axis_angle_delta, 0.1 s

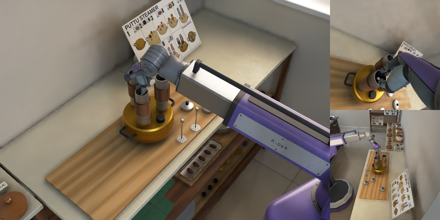R 697 301 279, 1 -2 -100, 100 -8 1, 16, tips 14 32 122, 24 63 123, 6 63 123, -8 31 78, -18 31 69. Base. Camera -201 689 1148, 62 -33 -71, -48 -88 -1

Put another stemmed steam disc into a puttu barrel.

position: -0.2 -0.3 1.0; rotation: -0.12 0.09 -0.99 0.5; gripper: 1.7; thumb: 0.0 0.0 0.0; index: 0.0 0.1 0.0; middle: 0.0 0.0 0.0; ring: 0.0 0.0 0.0; little: 0.0 0.0 0.0
base: 0.0 0.0 0.0
